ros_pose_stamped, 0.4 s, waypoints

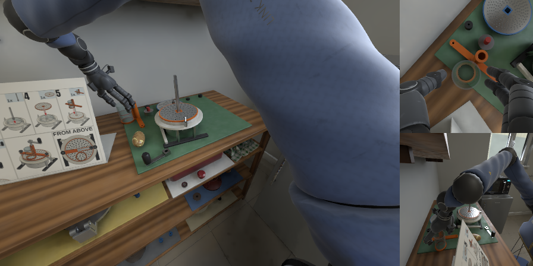R 800 241 102, 29 -17 -94, -53 -85 -1, 85, tips 0 -55 177, 15 53 178, -15 53 178. Base. Camera 141 -18 387, 78 -16 -61, -20 -98 0
pose: {position: {x: 0.8004, y: 0.2414, z: 0.1015}, orientation: {x: 0.946, y: -0.273, z: 0.166, w: 0.045}}
gripper: {position: 0.0855}
thumb: {thumb_x: 0.0000, thumb_y: -0.0548, thumb_z: 0.1767}
index: {index_x: 0.0152, index_y: 0.0531, index_z: 0.1784}
middle: {middle_x: -0.0152, middle_y: 0.0532, middle_z: 0.1783}
base: {forward: 0.0000, left: 0.0000, turn_left: 0.000}

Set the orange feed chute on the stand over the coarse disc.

pose: {position: {x: 0.8044, y: 0.2398, z: 0.0871}, orientation: {x: 0.948, y: -0.270, z: 0.161, w: 0.042}}
gripper: {position: 0.0665}
thumb: {thumb_x: 0.0000, thumb_y: -0.0414, thumb_z: 0.1757}
index: {index_x: 0.0152, index_y: 0.0418, index_z: 0.1774}
middle: {middle_x: -0.0152, middle_y: 0.0419, middle_z: 0.1773}
base: {forward: 0.0001, left: -0.0002, turn_left: 0.000}
